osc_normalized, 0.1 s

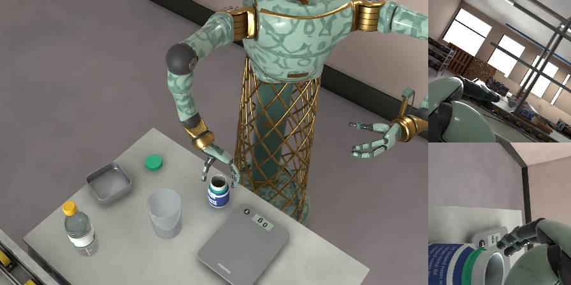R 346 -250 95, 47 -15 -87, 31 95 0, 72, tips 13 -3 104, 18 81 106, 3 82 105. L 416 65 330, -23 -97 -10, -95 25 -21, 81, tips 13 10 103, 18 -89 104, 3 -89 105. Camera 1086 -331 1182, -63 6 -78, 10 99 -1

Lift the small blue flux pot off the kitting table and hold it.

[0.004, -0.002, -0.007, 0.000, 0.000, 0.000, -0.79, 0.000, 0.000, 0.000, 0.000, 0.000, 0.000, 0.000, 0.000, 0.000, 0.000, 0.000, 0.000, 0.000, 0.000, 0.000, -1.00, 0.000, 0.000, 0.000, 0.000, 0.000, 0.000, 0.000, 0.000, 0.000]
